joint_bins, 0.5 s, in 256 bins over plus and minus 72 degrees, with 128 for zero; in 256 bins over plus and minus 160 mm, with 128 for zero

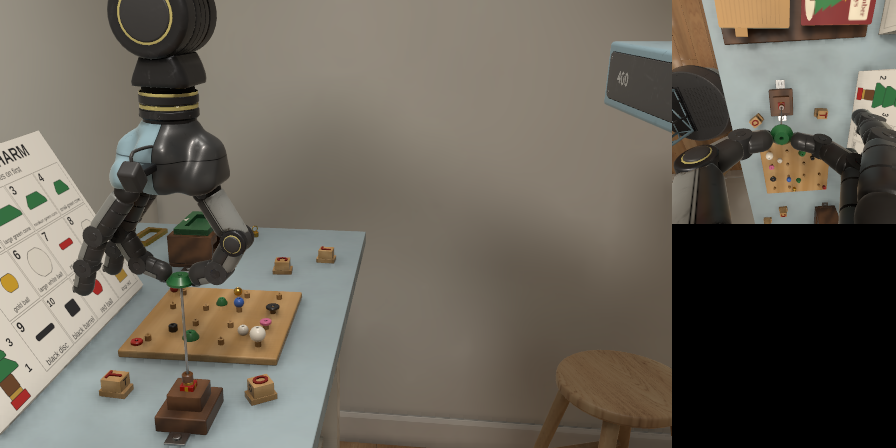R joints -20 46 -14 109 22 27 1, 683 100 973, 2 0 -100, 98 -18 2, 21, tips 0 -26 158, 30 97 175, 0 18 160, -30 97 175. Torso joints 679. Base. Camera 482 778 1261, 4 -95 -31, -100 -4 0

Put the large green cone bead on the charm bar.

128 129 129 128 128 127 128 10 128 128 128 128 128 128 128 128 128 128 128 128 128 128 128 128
